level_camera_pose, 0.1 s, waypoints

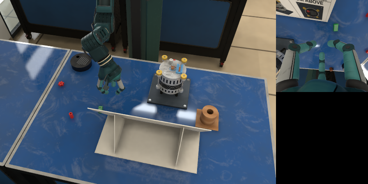R -121 860 710, 0 100 1, -82 0 57, 38, tips 0 -27 152, 24 14 153, -24 14 153. Base. Camera 981, -1 78 63, 100 1 0
R470715428500600501418500557038t500500500i500500500m500500500 B500500500

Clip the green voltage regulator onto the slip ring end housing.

R455730421500600500415500553038i499500500m501500500
